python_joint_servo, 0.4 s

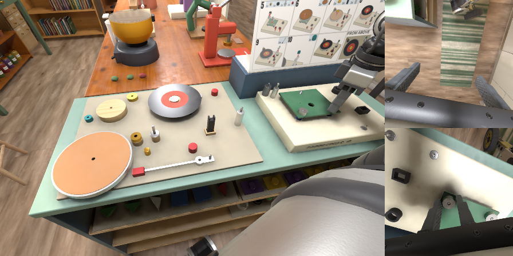R joints 98 116 -93 103 -93 95 154, 214 -581 76, 0 0 -100, -24 97 0, 29. L joints 144 85 -115 125 111 -111 103, 290 350 211, 0 0 -100, -87 50 0, 110. Torso joints 325. Base. Head -32 48. Camera 107 -42 396, 57 -35 -74, -53 -85 0
right.servo_j([1.717, 2.026, -1.628, 1.805, -1.615, 1.657, 2.680])
right.gripper.move(0.029)
left.servo_j([2.516, 1.485, -2.005, 2.179, 1.940, -1.940, 1.799])
left.gripper.move(0.110)
torso.move(0.325)
base.move(0.000, 0.000, 0.000)
head.move(-0.558, 0.836)

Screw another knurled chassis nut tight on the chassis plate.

right.servo_j([1.722, 2.026, -1.635, 1.804, -1.618, 1.656, 1.758])
left.servo_j([2.515, 1.486, -2.006, 2.181, 1.938, -1.938, 1.800])
torso.move(0.326)
head.move(-0.555, 0.836)
